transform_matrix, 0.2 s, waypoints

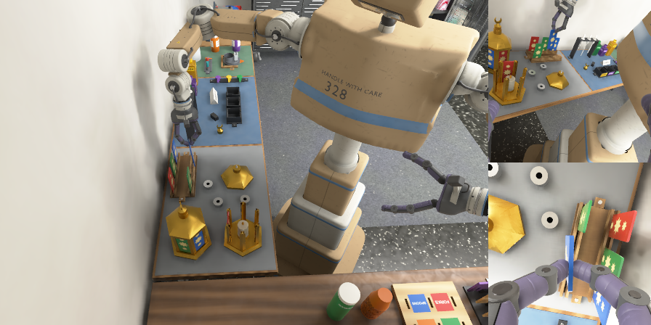R 309 -492 223, 15 14 -98, 71 -71 1, 0, tips 0 -7 145, 0 8 146. L 291 183 444, -11 -93 -36, -92 -5 39, 126, tips 0 75 146, 0 -74 147. Base. Camera 886 114 1074, -54 -35 -77, -53 85 0
right matrix: 0.690 0.708 0.151 0.309 0.694 -0.706 0.141 -0.492 0.206 0.008 -0.978 0.223; gripper: 0.000; thumb: 0.000 -0.007 0.145; index: 0.000 0.008 0.146
left matrix: 0.381 -0.919 -0.107 0.291 -0.370 -0.045 -0.928 0.183 0.848 0.393 -0.357 0.444; gripper: 0.126; thumb: 0.000 0.075 0.146; index: 0.000 -0.074 0.147
base: 0.000 0.000 0.000

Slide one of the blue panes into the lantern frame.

right matrix: 0.616 0.776 0.135 0.318 0.760 -0.630 0.159 -0.474 0.209 0.004 -0.978 0.252; thumb: 0.000 0.011 0.134; index: 0.000 -0.020 0.128
left matrix: 0.379 -0.919 -0.108 0.291 -0.370 -0.044 -0.928 0.183 0.848 0.391 -0.357 0.444
